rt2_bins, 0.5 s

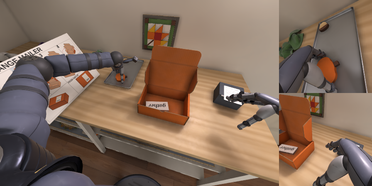R 474 -214 159, -3 57 -82, 97 23 12, 96, tips 15 -12 123, 21 106 124, 4 106 125, -13 106 121, -28 104 102. L 650 371 18, 0 0 -100, -83 -56 0, 96, tips 15 11 124, 21 -100 126, 4 -104 125, -12 -105 121, -28 -103 103. Base. Camera 124 29 510, 63 25 -73, 37 -93 0

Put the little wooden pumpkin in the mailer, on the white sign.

0 128 128 128 128 128 128 1 128 128 128 128 128 128 128 128 128 128 128 128 128 128 128 128 128 128 128 128 128 62 128 115 129 128 138 129 128 139 128 128 141 128 127 134 131 128 128 128
